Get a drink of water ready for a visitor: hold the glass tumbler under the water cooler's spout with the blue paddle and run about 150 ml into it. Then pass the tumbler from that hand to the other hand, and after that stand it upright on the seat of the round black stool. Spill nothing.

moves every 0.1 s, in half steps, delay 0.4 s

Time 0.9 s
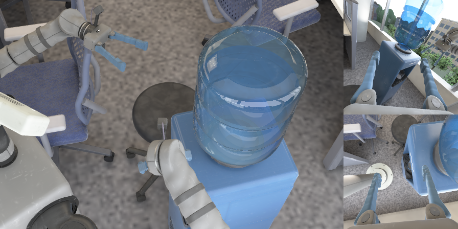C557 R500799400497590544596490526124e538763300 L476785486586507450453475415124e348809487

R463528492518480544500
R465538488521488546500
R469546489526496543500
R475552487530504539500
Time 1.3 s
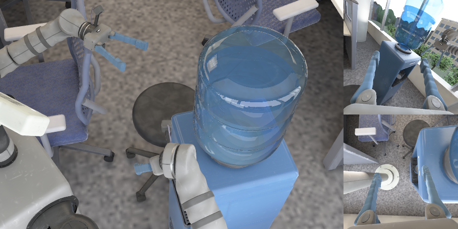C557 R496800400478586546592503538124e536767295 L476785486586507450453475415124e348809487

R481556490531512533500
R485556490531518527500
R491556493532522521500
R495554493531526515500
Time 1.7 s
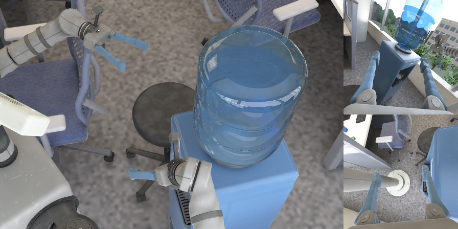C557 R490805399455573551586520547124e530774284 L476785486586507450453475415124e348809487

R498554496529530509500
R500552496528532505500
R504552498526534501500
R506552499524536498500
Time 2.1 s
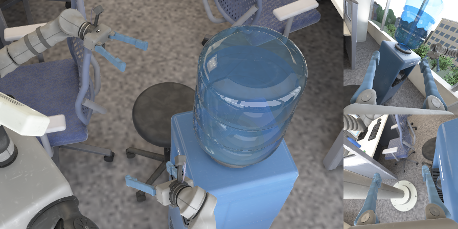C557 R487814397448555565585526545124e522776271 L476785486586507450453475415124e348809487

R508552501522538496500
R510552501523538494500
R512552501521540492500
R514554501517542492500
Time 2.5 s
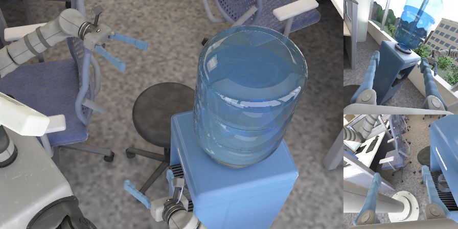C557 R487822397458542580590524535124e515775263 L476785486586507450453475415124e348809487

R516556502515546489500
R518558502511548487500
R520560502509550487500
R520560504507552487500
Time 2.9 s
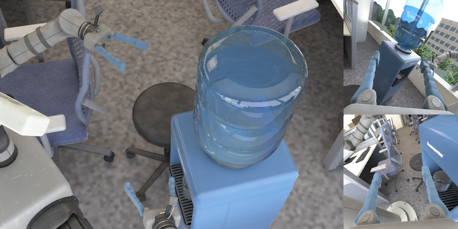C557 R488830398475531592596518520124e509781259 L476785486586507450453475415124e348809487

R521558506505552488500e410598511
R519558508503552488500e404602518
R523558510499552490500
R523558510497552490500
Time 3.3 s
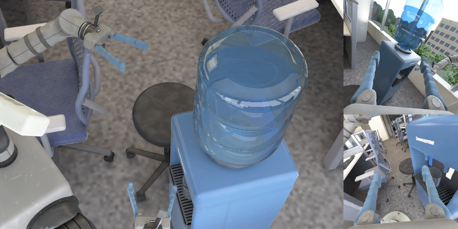C557 R491838398500525597599512497124e499794257 L476785486586507450453475415124e348809487

R525558513495552493500
R525558513494552495500
R527558515492552497500
R527558515492552499500
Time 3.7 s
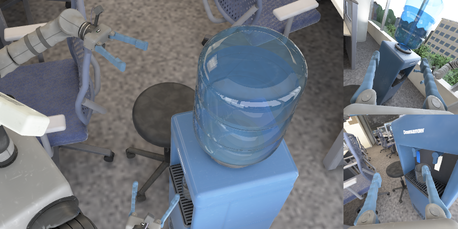C557 R494847400528521594595506470124e485809259 L476785486586507450453475415124e348809487

R526558517490552503500
R528556519489552505500
R526552519491548507500
R522546518491542509500
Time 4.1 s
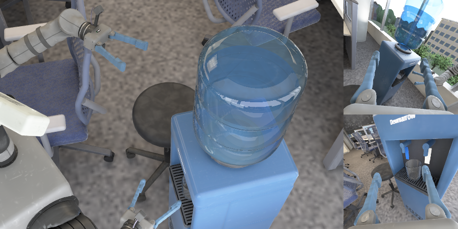C557 R498856402554522582583502445124e468824267 L476785486586507450453475415124e348809487

R519538516493536509500
R517532514495532510500
R515530514495528508500
R515528512497526508500
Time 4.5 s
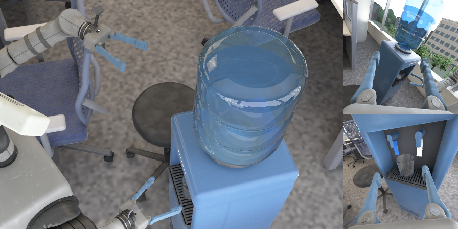C557 R503865405573526563565500424124e452835281 L476785486586507450453475415124e348809487

R511524509497520508500
hold
hold
hold
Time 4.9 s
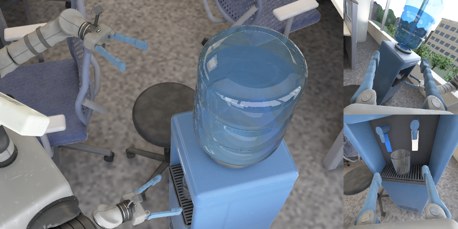C557 R506871407582531548550500413124e441840294 L476785486586507450453475415124e348809487

hold
R502500502500500500480
R508502505
R517506512
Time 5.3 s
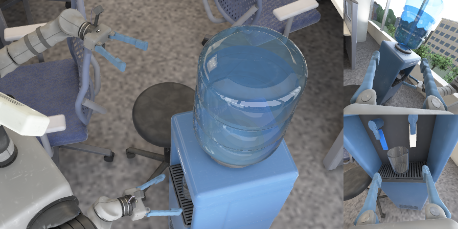C557 R507874408585534540543500410124e437841300 L476785486586507450453475415124e348809487

R534514522500502500500
R551522531
R567528537
R576532540
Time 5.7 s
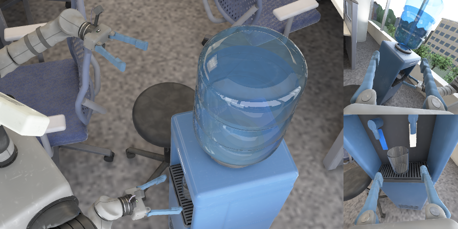C557 R507874409585534540542500409106e437842301 L476785486586507450453475415124e348809487

R575530536
R567528531
R552520525
R538516518
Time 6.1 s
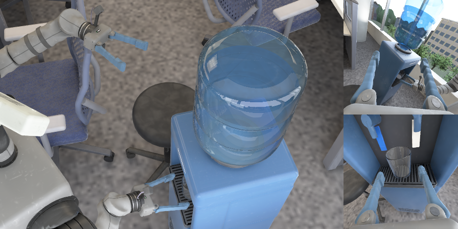C557 R515877413586534539542500409104e441843306 L476785486586507450453475415124e348809487

R523510510
hold
hold
R502500500498500500460
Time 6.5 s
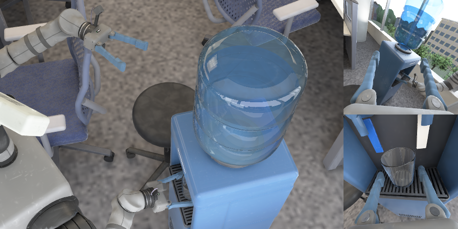C557 R525881418586534539541500409104e449845313 L476785486586507450453475415124e348809487

R500500500498500500460
R500500500500500500460
R500500500500500500460
R500500500500500500460
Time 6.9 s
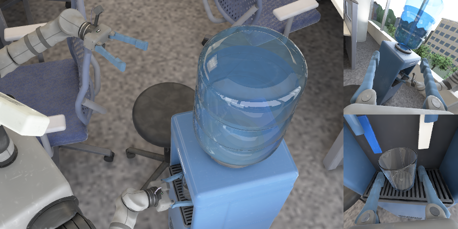C557 R528882419585534539542500409104e451845314 L476785486586507450453475415124e348809487

R500500500500500500490
R500498500500500500490
R496494500500500500490
R492488497
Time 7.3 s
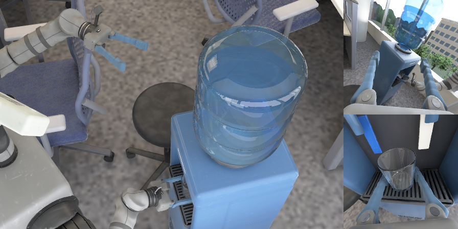C557 R528882419585534539542500409071e451845314 L476785486586507450453475415124e348809487

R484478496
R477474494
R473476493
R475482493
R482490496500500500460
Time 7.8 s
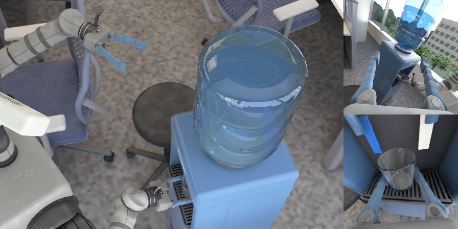C557 R527882419585535539542500409071e451845314 L476785486586507450453475415124e348809487

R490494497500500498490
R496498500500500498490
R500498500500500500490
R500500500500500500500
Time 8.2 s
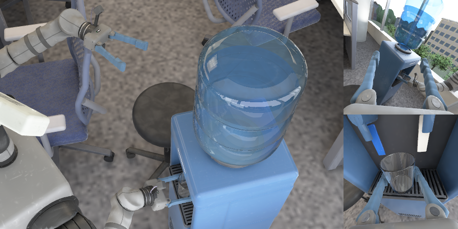C557 R524878418585535539542500409074e448845312 L476785486586507450453475415124e348809487

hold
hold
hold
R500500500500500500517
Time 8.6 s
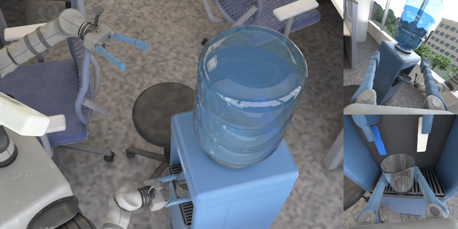C557 R522878418586534539542500409074e447845312 L476785486586507450453475415124e348809487

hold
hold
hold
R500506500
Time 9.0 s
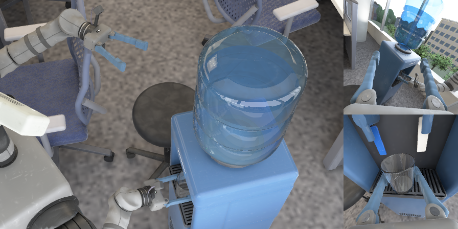C557 R522878418586534539542500409078e447845312 L476785486586507450453475415124e348809487

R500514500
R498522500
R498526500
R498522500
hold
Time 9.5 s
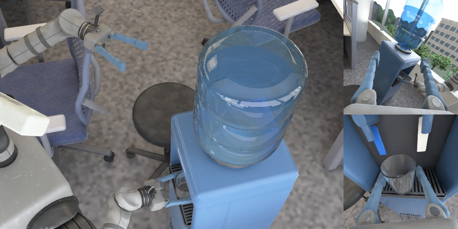C557 R522878418586534539542500409090e447845312 L476785486586507450453475415124e348809487

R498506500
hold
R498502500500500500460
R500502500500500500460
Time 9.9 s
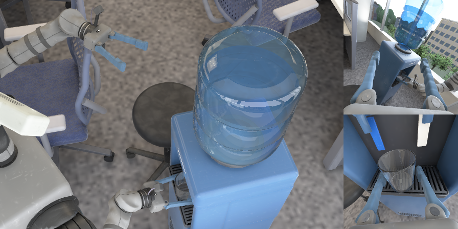C557 R522882418586534539541500409090e447845312 L476785486586507450453475415124e348809487

R500502500500500500460
hold
hold
R500500500500500500460
R500500500500500500490
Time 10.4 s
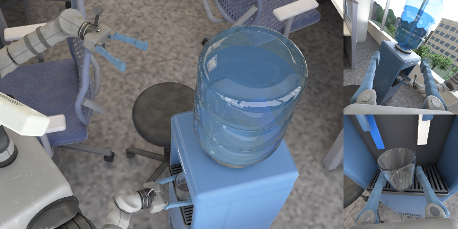C557 R522882418586534539542500409090e447845312 L476785486586507450453475415124e348809487

R500500500500500500490
R500494500500500500490
R500486500
R500478500
R500472500
R500474500
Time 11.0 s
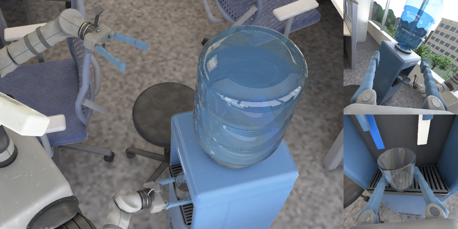C557 R522882418586534539541500409071e447845312 L476785486586507450453475415124e348809487

R500482498
hold
hold
R500498500
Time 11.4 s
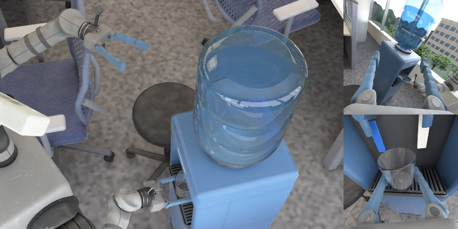C557 R522879418586534539542500409071e447845312 L476785486586507450453475415124e348809487

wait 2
R499498510500502500500
R496498520500504500500
R492498535500508502500
R489500549500512502500
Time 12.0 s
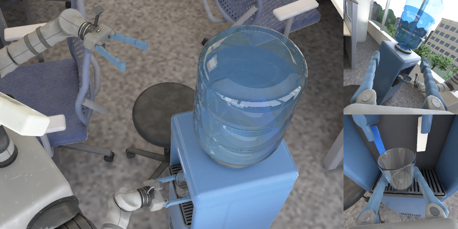C557 R522878417586534539541500409071e447845312 L476785486586507450453475415124e348809487

R492500561500514502500
R496500564500514500500
R507498553500512500500
R518498536
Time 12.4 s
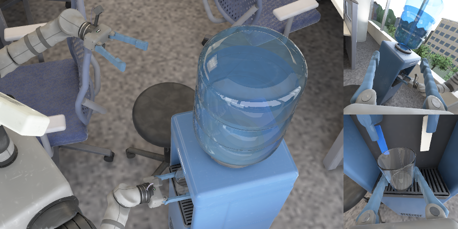C557 R521878421586534537539500408071e446845315 L476785486586507450453475415124e348809487

R526498521
R525498511
R518498506
hold
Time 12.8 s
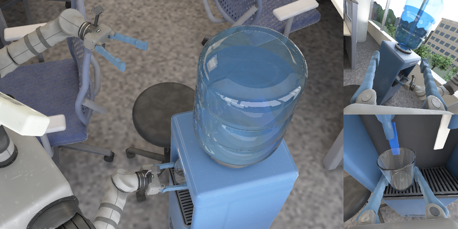C557 R521878430589534530532500405071e443845329 L476785486586507450453475415124e348809487

hold
hold
hold
hold
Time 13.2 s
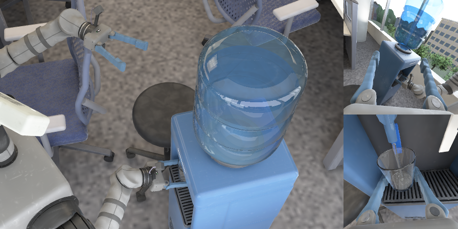C557 R525878432589534529531500405071e445845333 L476785486586507450453475415124e348809487

hold
hold
hold
hold
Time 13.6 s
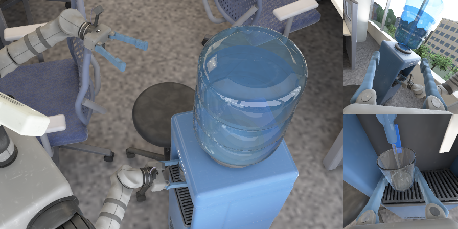C557 R525878432589534530531500405071e445845333 L476785486586507450453475415124e348809487

hold
hold
hold
hold
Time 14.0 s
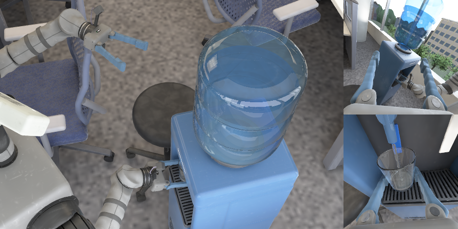C557 R525878432589534530531500405071e445845333 L476785486586507450453475415124e348809487

hold
hold
hold
hold
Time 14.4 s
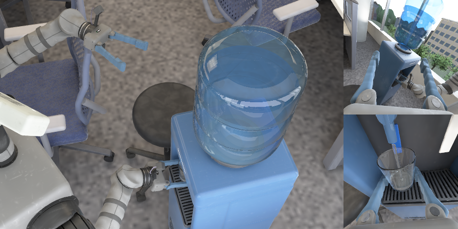C557 R525878432589534530531500405071e445845333 L476785486586507450453475415124e348809487

hold
hold
hold
hold
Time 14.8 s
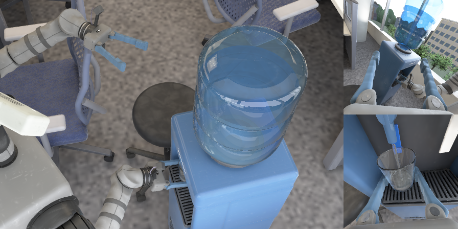C557 R525878432589534530531500405071e445845333 L476785486586507450453475415124e348809487

hold
hold
hold
hold
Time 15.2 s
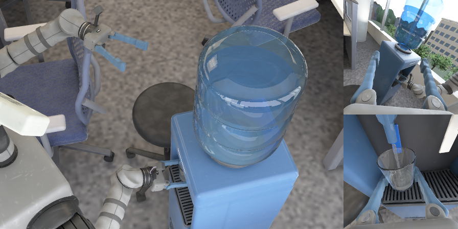C557 R525878432589534530531500405071e445845333 L476785486586507450453475415124e348809487

hold
hold
hold
hold
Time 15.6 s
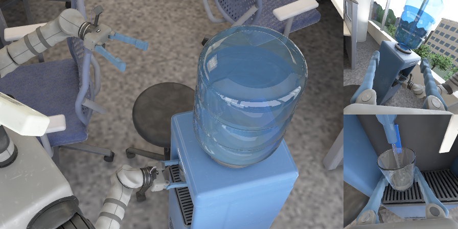C557 R525878432589534530531500405071e445845333 L476785486586507450453475415124e348809487

hold
hold
hold
hold
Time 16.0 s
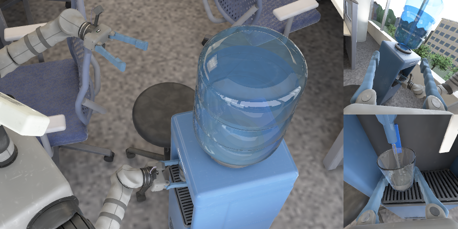C557 R525878432589534530531500405071e445845333 L476785486586507450453475415124e348809487

hold
hold
hold
hold
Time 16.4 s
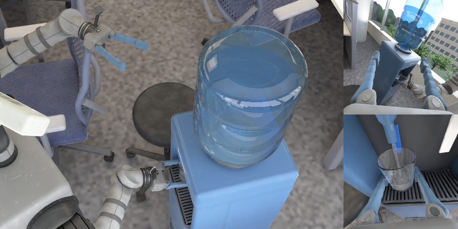C557 R525878432589534530531500405071e445845333 L476785486586507450453475415124e348809487

hold
hold
hold
hold
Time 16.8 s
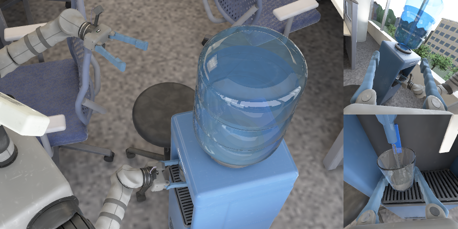C557 R525878432589534530531500405071e445845333 L476785486586507450453475415124e348809487

hold
hold
hold
hold
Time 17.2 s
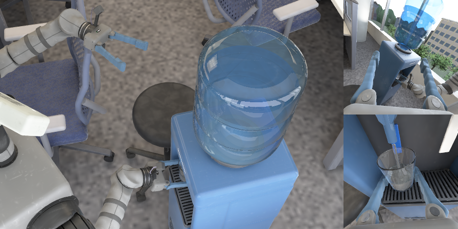C557 R525878432589534530531500405071e445845333 L476785486586507450453475415124e348809487

hold
hold
hold
hold
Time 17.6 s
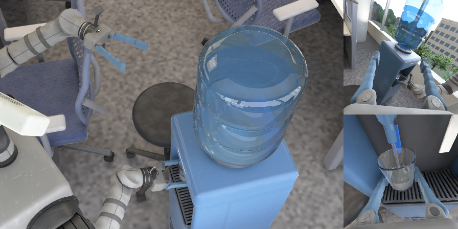C557 R525878432589534530531500405071e445845333 L476785486586507450453475415124e348809487

hold
R496498500
R478498496
R459498490
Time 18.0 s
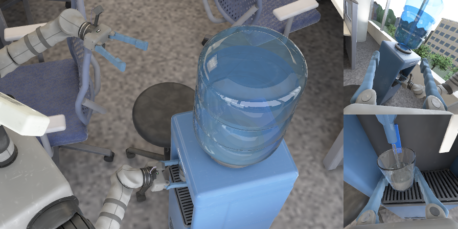C557 R525878432589534530531500405071e445845333 L476785486586507450453475415124e348809487

R461498490
R471500493 L500502498
R480498496 L497512490504502504500
R475498493 L494524479509504509497
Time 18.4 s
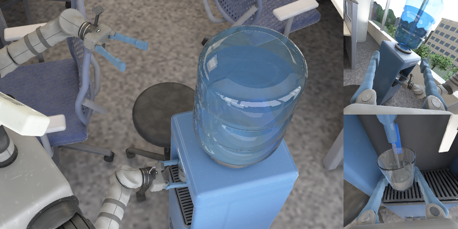C557 R524878431589534530531500405071e445845332 L476785486586507450453475415124e348809487

R457496488 L489536467515506514500
R437494484500498500500 L486548458520510518493
R415484485500494500500 L485562450526512521500
R398472494500488500500 L484574444530514525497
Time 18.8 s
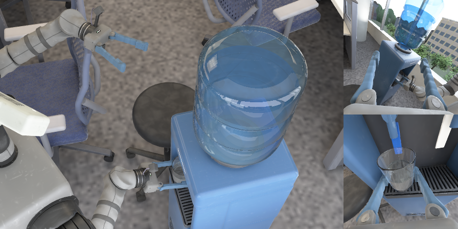C557 R519878430589534529531500405071e441845331 L476786486586508450453475415124e348809487

R402452514500476500500 L484586442533516527500
R414436536502464500500 L486594442535516528496
R432426557502456500500 L489600445537518528500
R443424571502450498500 L493604449537518528497
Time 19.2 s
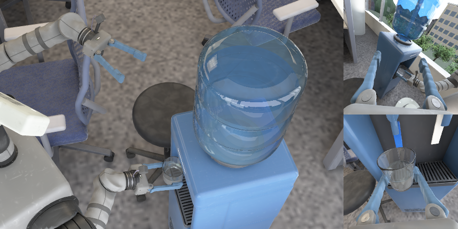C557 R509876428588535531533500406071e436844327 L475794479582521447451480415115e345805488

R451428586500450498500 L497608453540518526500
R456438594500450498500 L500612458538518526496
R464454595500458500500 L506608462536518524500
R471470588500464500500 L511602469532516521497
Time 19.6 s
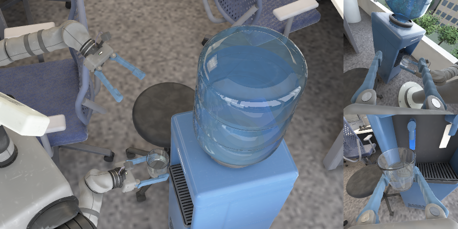C557 R496867433581535547550500413071e433844320 L473808470573543446446488417108e344799492

R479486572500474500500 L514580477525512515500
R484496555500482500500 L514558485515506510500
R493500533 L509532491
R496498518
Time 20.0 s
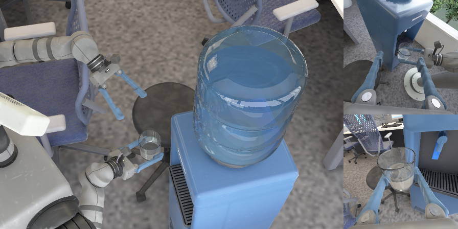C557 R489858447568535565569500428071e441845321 L473826463561562450439497421101e350798495

L502506498
hold
hold
hold
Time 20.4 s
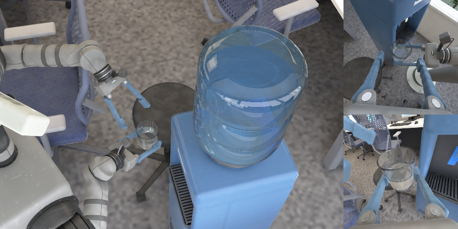C557 R487857456561535571576500435071e447845326 L475835461555569453436500423101e356800495

L509506495
L517516488
L532536477e536534485
L546550466502502500500e548546479
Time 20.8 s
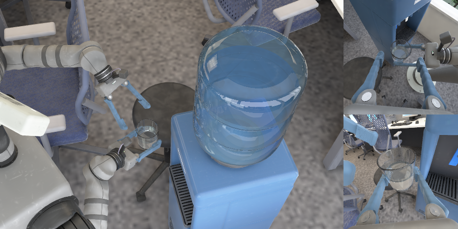C557 R487857456561535571576500435071e447845327 L475835460555569454436500423101e356800495

L550558461
L548556463
L537546468
L528536477
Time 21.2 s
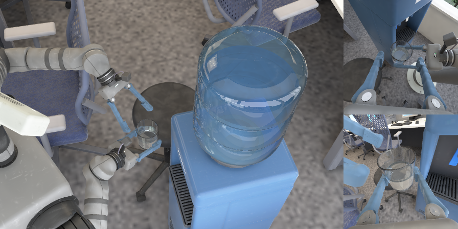C557 R487857456561535571576500435071e447845327 L478838459555569454436500423101e359802494

L518522484
hold
hold
L500502500500500500460
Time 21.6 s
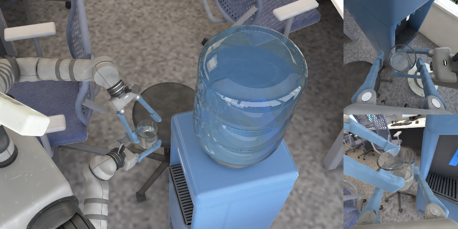C557 R487857456561535571576500435071e447845327 L485846453555570453435500424101e366809491

L500502500500500500460
L500502500500500500460
L500500500
L500500500500500500460
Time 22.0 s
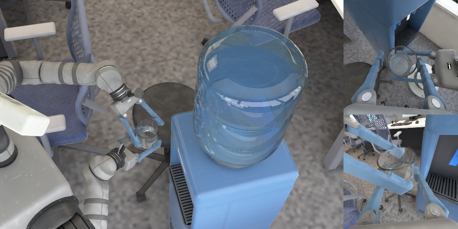C557 R487857456561535571576500435071e447845327 L487848451555570454435500424101e368811489

L500500500500500500490
L500500500500500500490
L500500500500500500490
hold
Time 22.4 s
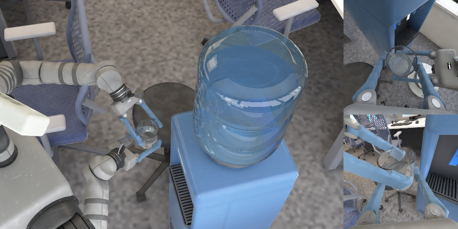C557 R487858456561535571576500435071e447845327 L487849451555570454435500424080e368811489

hold
hold
hold
R500500500502500500527
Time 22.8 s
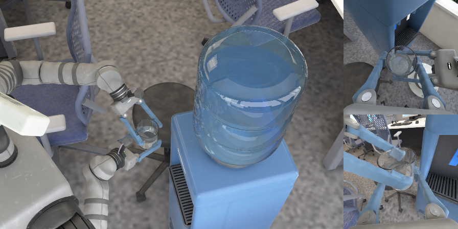C557 R487857456561535571576500435071e447845327 L487849451555570454435500424080e368811489

hold
hold
R500500500500500500500
hold
